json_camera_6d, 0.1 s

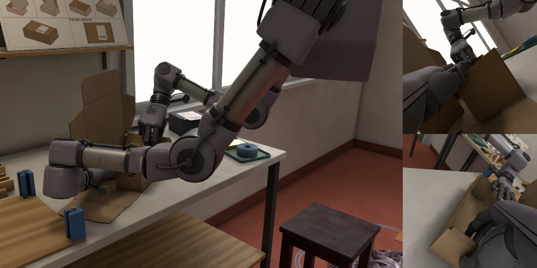R -146 41 1224, -4 96 29, -29 26 -92, 29, tips 15 34 124, 23 78 125, 5 79 125, -12 42 61, -27 38 56. L -239 142 1045, 20 61 77, -18 79 -58, 28, tips 50 -105 74, 30 -143 97, 5 -154 102, -20 -145 97, -44 -122 85. Base. Camera 472, 3 -95 -31
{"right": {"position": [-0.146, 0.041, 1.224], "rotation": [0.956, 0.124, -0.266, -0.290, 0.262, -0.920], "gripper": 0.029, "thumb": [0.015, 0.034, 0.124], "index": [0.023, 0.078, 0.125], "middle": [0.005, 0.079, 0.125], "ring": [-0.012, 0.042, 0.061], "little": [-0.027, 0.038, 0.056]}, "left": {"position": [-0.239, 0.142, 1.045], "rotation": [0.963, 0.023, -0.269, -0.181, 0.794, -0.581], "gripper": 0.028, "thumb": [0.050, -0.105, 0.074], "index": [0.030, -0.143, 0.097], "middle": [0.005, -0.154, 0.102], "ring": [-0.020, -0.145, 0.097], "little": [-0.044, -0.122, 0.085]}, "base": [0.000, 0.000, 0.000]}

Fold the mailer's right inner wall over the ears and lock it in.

{"right": {"position": [-0.142, 0.046, 1.225], "rotation": [0.955, 0.111, -0.276, -0.296, 0.255, -0.921], "gripper": 0.013, "thumb": [0.017, 0.051, 0.118], "index": [0.023, 0.071, 0.124], "middle": [0.005, 0.075, 0.124], "ring": [-0.012, 0.041, 0.061], "little": [-0.027, 0.038, 0.055]}, "left": {"position": [-0.229, 0.158, 1.047], "rotation": [0.961, -0.022, -0.275, -0.152, 0.791, -0.593], "gripper": 0.031, "thumb": [0.056, -0.104, 0.074], "index": [0.030, -0.143, 0.097], "middle": [0.005, -0.154, 0.102], "ring": [-0.020, -0.144, 0.098], "little": [-0.042, -0.117, 0.091]}, "base": [0.000, 0.000, 0.000]}
